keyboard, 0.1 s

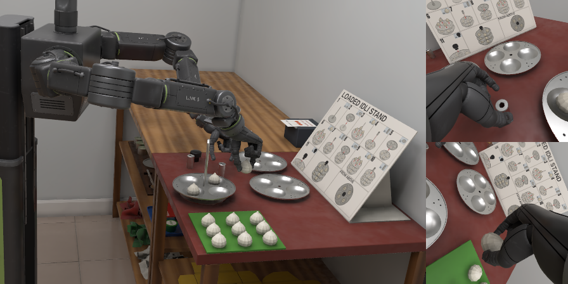R 141 564 1428, 14 98 -16, 77 -1 64, 18, tips 13 17 104, 12 58 106, 5 37 56, -8 35 50, -18 34 46. L 90 641 1672, 6 88 -47, -99 0 -13, 27, tips 13 -12 104, 13 -66 105, 5 -37 63, -8 -34 56, -18 -33 50. Base. Camera 703, 3 33 94, 100 -9 0

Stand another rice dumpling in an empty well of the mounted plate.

R> a15 r13 w12 q3 x15 L> x1
